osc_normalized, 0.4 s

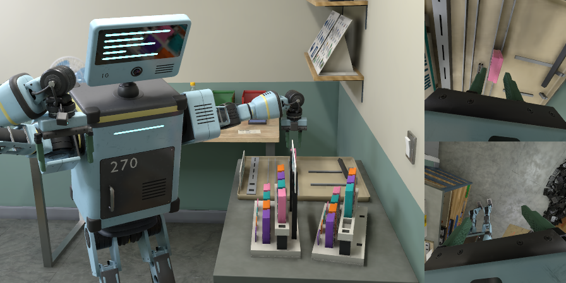R 380 -299 410, 0 -1 -100, 0 -100 1, 110. L -108 808 142, -1 0 -100, 59 81 0, 38. Base. Camera 1685 -597 833, -84 46 -28, 49 87 -3

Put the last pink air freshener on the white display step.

[0.000, 0.000, 0.000, 0.000, 0.000, 0.000, -1.00, -0.007, -0.001, -0.128, 0.002, -0.013, -0.014, 0.30, 0.000, 0.000, 0.000]
